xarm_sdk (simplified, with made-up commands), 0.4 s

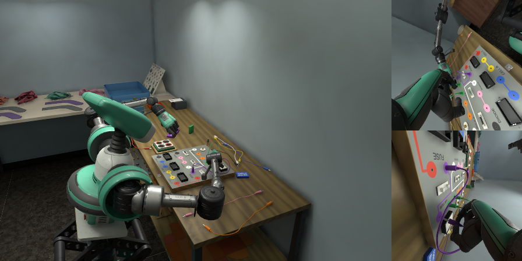R 631 93 874, 75 18 -64, -24 97 0, 1, tips 18 35 106, 19 56 108, 6 45 62, -10 44 55, -22 42 50. L 434 291 1001, 42 5 -91, -9 100 1, 13, tips 17 -27 106, 18 -67 108, 6 -44 75, -10 -40 66, -21 -39 60. Base. Camera -35 -1048 1667, 38 83 -41, 91 -41 0
right.set_servo_cartesian([630.7, 93.2, 874.0, 179.6, 50.4, -166.6])
right.set_gripper_position(5)
right.move_thumb(18.1, 35.1, 106.0)
right.move_index(18.6, 56.2, 107.6)
right.move_middle(6.4, 45.2, 62.2)
right.move_ring(-9.8, 43.6, 55.1)
right.move_little(-21.8, 41.8, 50.2)
left.set_servo_cartesian([434.0, 291.1, 1001.5, 179.6, 24.7, -174.8])
left.set_gripper_position(115)
left.move_thumb(17.4, -27.1, 106.3)
left.move_index(17.6, -66.6, 107.8)
left.move_middle(6.0, -43.6, 74.6)
left.move_ring(-9.7, -40.0, 65.9)
left.move_little(-21.3, -38.9, 59.9)
base.move(0.0, 0.0, 0.0)

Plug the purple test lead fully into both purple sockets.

right.set_servo_cartesian([630.9, 94.6, 864.3, 179.6, 50.4, -166.6])
right.set_gripper_position(0)
right.move_thumb(19.0, 42.6, 102.6)
right.move_index(20.7, 48.2, 102.5)
right.move_middle(6.4, 44.5, 62.6)
right.move_ring(-9.9, 43.8, 54.7)
right.move_little(-21.0, 41.0, 51.0)
left.set_servo_cartesian([434.1, 291.2, 1001.4, 179.6, 24.7, -174.8])
left.move_thumb(17.5, -27.4, 106.5)
left.move_index(17.5, -66.5, 107.8)
left.move_middle(5.9, -43.7, 74.9)
left.move_ring(-9.7, -40.0, 65.7)
left.move_little(-21.1, -38.9, 59.9)
